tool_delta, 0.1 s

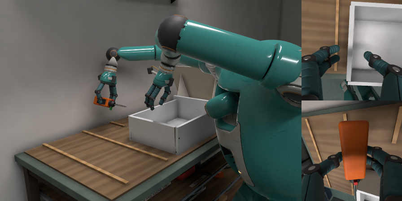R -234 316 1292, -21 95 -25, 63 33 70, 35, tips 0 -23 144, 12 30 147, -12 30 147. L 15 276 1081, -28 93 24, 65 0 76, 50, tips 0 34 145, 12 -33 146, -12 -33 146. Base. Camera 480, -1 24 97, 100 3 0

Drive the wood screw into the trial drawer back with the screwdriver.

R501513534500501500485t500531485i500470489m500470489 L496501500499498500499t500500500i500499500m500500500 B500500500
